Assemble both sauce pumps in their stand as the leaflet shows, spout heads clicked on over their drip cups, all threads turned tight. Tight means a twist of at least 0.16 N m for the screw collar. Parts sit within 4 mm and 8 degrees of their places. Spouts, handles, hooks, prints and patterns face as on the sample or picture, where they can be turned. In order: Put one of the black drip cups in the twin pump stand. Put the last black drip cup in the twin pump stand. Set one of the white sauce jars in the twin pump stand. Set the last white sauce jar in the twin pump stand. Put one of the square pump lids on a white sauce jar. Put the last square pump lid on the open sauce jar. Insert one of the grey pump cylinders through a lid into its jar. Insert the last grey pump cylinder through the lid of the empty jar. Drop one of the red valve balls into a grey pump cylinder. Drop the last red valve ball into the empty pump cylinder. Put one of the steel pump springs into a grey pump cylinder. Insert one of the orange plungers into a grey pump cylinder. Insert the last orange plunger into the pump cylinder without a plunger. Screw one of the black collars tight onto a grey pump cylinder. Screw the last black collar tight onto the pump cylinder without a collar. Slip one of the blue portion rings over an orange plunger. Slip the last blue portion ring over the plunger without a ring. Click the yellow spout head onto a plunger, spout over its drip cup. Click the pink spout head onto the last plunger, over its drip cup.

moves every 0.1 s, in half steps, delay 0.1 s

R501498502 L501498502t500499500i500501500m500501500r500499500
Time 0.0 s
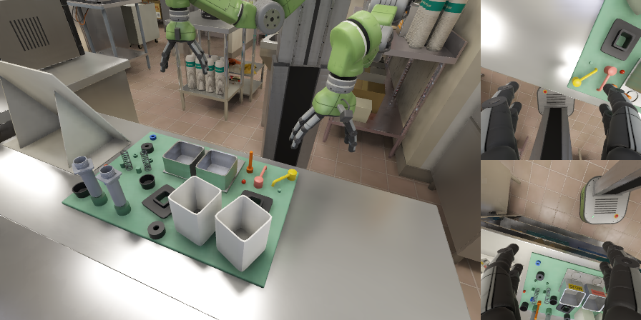C540 R457576467500600500600500495126t518426647i518574647m482574647r482426647e527537486 L559591379500600500400500505126t518574647i518426647m482426647r482574647e600544442

R499498488t500506500i500494500m500494500r500506500 L507498503500492500500t500494500i500506500m500506500r500494500
R492500467498500504500t500512500i500489500m500489500r500511500 L514496503500482500500t500488500i500512500m500512500r500488500
R484500436497500507500t500511500i500489500m500489500r500511500 L524496503500466500500t500489500i500512500m500512500r500488500
R476500407496500508500t500509499i500489499m500489499r500511499 L534494504500450500500t500491500i500511500m500511500r500489500
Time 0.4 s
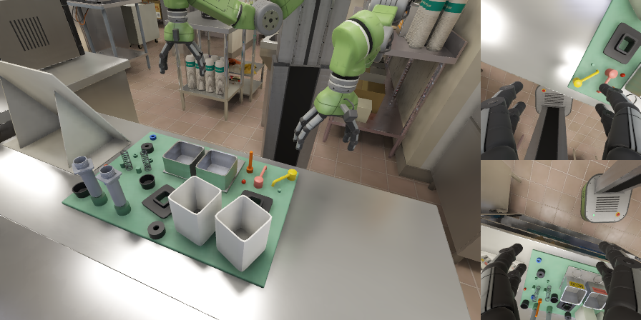C540 R454576459498600499600502495111t518437647i518564647m482564647r482436647e524539485 L562590379500600500400500492110t518563647i518437647m482437647r482563647e602545443

R473502388494500509500t500506500i500489500m500489500r500511500e454512471 L541492504500438500500t500494500i500511500m500511500r500489500
R473502378492500510500t500505500i500489500m500489500r500511500 L545492503500432500500t500495500i500511500m500511500r500489500
R477502380491500508500t500506500i500488500m500488500r500512500 L545492503500432500500t500495500i500511500m500511500r500489500
R483500386490500507500t500507500i500489500m500489500r500511500 L547492505500432500500t500493500i500511500m500511500r500489500
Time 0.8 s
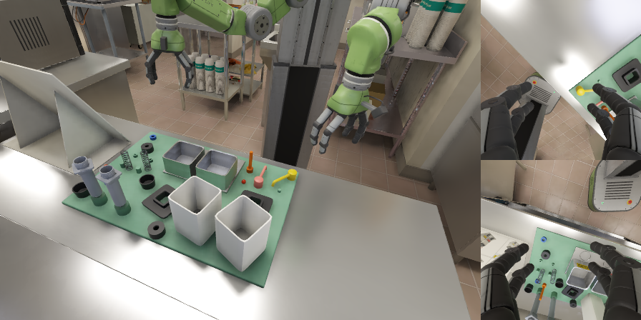C540 R448577434492600496600508495090t518444647i518551647m482551647r482449647e513542477 L570589380500600500415500447090t518556647i518450647m482450647r482550647e606547445

R491500393490500507500t500508500i500489500m500489500r500511500 L547490505500430500500t500492500i500511500m500511500r500489500
R497500399490500507500t500508500i500488500m500488500r500512500 L547490505500430500500t500491500i500512500m500512500r500488500
R505502407491500504500t500508500i500495500m500495500r500505500 L547492505502432499500t500491500i500505500m500505500r500495500
R515502418492500503500t500509500i500495500m500495500r500505500 L544492504502432499500t500491500i500505500m500505500r500495500
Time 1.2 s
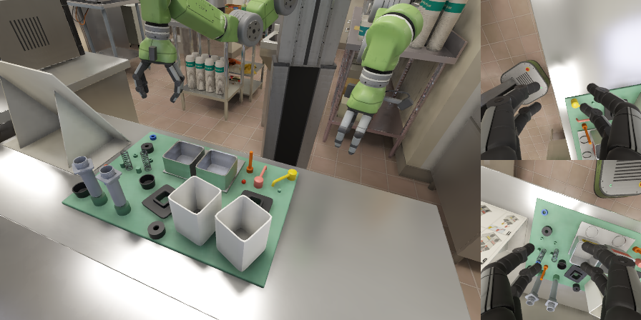C540 R447578414489599491599510494070t518453647i518539647m482539647r482461647e508543469 L579587380500600499447499415070t518547647i518461647m482461647r482539647e609549447

R524502428494500502500t500509500i500497500m500497500r500503500 L544492504500430500500t500492500i500503500m500503500r500497500
R534500439493500500500t500500499i500498500m500498500r500502500 L545490503500432500500t500500499
R548500449t500510499i500482497m500482497r500518497 L547492505502432499500t500490498i500518496m500518496r500482496
R556502458496500498500t500503500i500499500m500499500r500501500 L547492505502430499500t500497500i500501500m500501500r500499500
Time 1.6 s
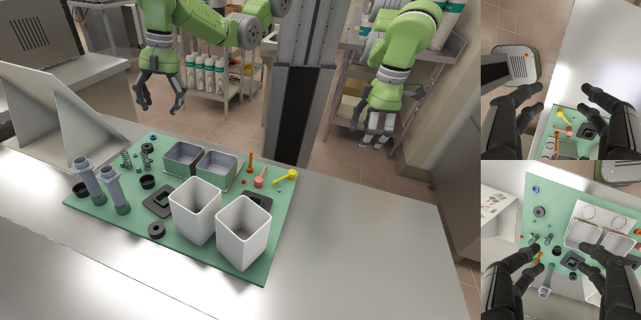C540 R454579398489599487599510494056t518461646i518533647m482533647r482467647e507544462 L589585381500600500502500400055t518539646i518467646m482467646r482533646e614550449

R565502468499498496500t500505500 L547492505500432500500t500492500i500508499m500508499r500492499
R576502478501498494500 L547490505500432500500t500500501i500492501m500492501r500508501
R588502487501500494500 L545490506500430500500
R596502496503500493500r500499500 L545492506500430500500
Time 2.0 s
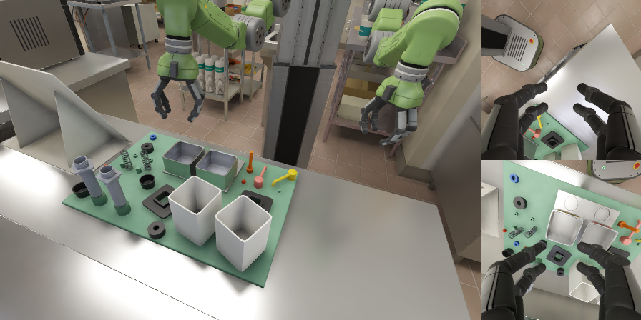C540 R469579392492599488600507494053t518465646i518534647m482534647r482466647e512546461 L598584381500600500552500414049t518534647i518468646m482468646r482532646e618549451

R604502505504500492500 L545492503500432500500t500501500
R612502512507500493500 L545492503502432499500
R619502516507500493500 L542492505502434499500
R624502520510500493500 L539492505500440500500
